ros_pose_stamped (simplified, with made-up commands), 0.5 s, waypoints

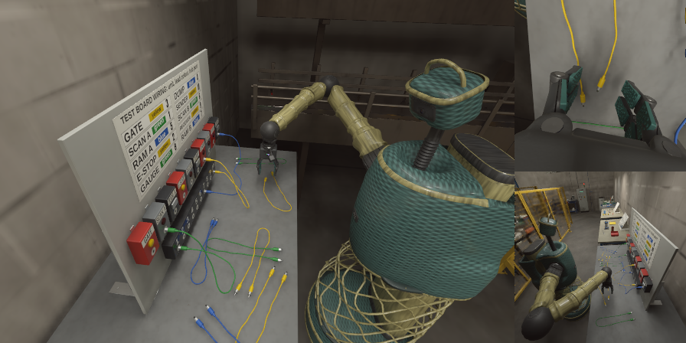R 571 -310 88, 0 -7 -100, 100 -2 0, 68. Base. Camera 539 746 831, 6 -81 -58, -100 -10 2
pose: {position: {x: 0.5710, y: -0.3097, z: 0.0881}, orientation: {x: 0.713, y: 0.701, z: -0.026, w: 0.025}}
gripper: {position: 0.0676}
base: {forward: 0.0000, left: 0.0000, turn_left: 0.000}

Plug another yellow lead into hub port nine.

pose: {position: {x: 0.5799, y: -0.3090, z: 0.0509}, orientation: {x: 0.711, y: 0.703, z: -0.024, w: 0.024}}
gripper: {position: 0.0297}
base: {forward: 0.0001, left: 0.0000, turn_left: -0.001}
